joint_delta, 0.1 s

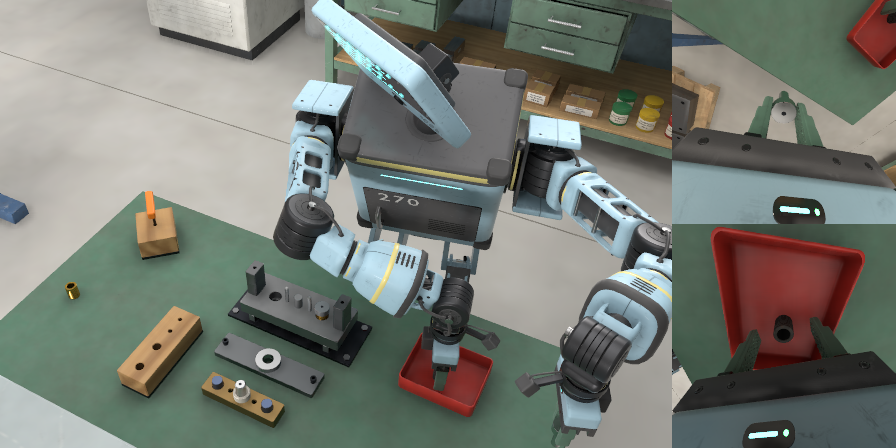R joints 124 -7 -107 85 98 -73 -9, 424 109 35, 0 -1 -100, 99 14 -1, 70. L joints 130 38 -90 65 -84 102 -54, 620 316 225, 0 0 -100, -99 -14 0, 31. Torso joints 395. Base. Camera 1270 121 1212, -70 -19 -69, -27 96 0

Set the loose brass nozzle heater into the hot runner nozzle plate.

R513504515506510486500500 L500500500501500500501495
